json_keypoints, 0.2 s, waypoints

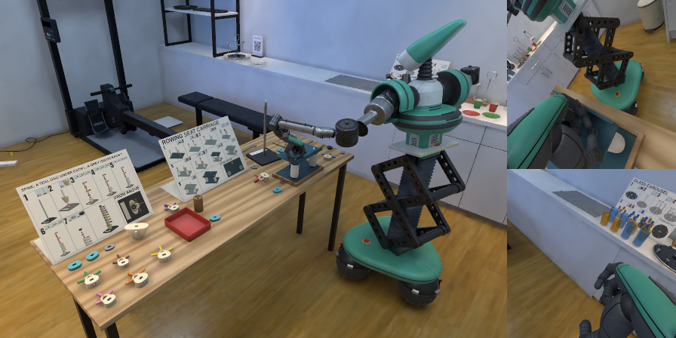R 547 -363 169, 27 22 -94, 64 -77 1, 34, tips 16 13 110, 15 80 110, 6 44 74, -10 40 66, -21 39 60. L 236 582 124, 0 -1 -100, 25 97 -1, 2, tips 18 -35 105, 18 -61 107, 6 -43 72, -10 -40 65, -21 -39 59. Base. Camera -1008 1512 940, 76 -43 -49, -49 -87 1
{"right": {"points": [514.6, -388.8, 281.4, 529.7, -342.1, 168.6, 564.1, -383.6, 168.9], "thumb": [15.5, 12.9, 109.7], "index": [15.2, 80.0, 110.3], "middle": [6.1, 43.8, 74.4], "ring": [-10.0, 40.0, 65.9], "little": [-21.0, 39.3, 59.6]}, "left": {"points": [236.2, 583.0, 243.8, 238.7, 593.1, 123.8, 233.2, 571.7, 123.9], "thumb": [18.0, -34.9, 105.3], "index": [18.1, -60.7, 107.3], "middle": [6.5, -43.3, 72.5], "ring": [-9.7, -40.0, 65.0], "little": [-21.5, -39.3, 59.0]}, "base": [0.0, 0.0, 0.000]}

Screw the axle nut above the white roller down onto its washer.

{"right": {"points": [514.2, -388.7, 281.8, 529.3, -341.9, 169.1, 563.7, -383.5, 169.4], "thumb": [15.6, 13.0, 109.7], "index": [15.2, 79.9, 110.2], "middle": [6.3, 43.7, 74.8], "ring": [-10.0, 40.1, 65.2], "little": [-21.5, 39.3, 58.9]}, "left": {"points": [235.8, 583.7, 243.3, 235.6, 596.3, 123.3, 235.6, 569.9, 123.4], "thumb": [17.3, -32.1, 106.5], "index": [17.8, -62.1, 107.3], "middle": [6.3, -43.4, 73.7], "ring": [-9.7, -40.0, 65.1], "little": [-21.1, -38.8, 58.5]}, "base": [-0.1, 0.1, 0.000]}
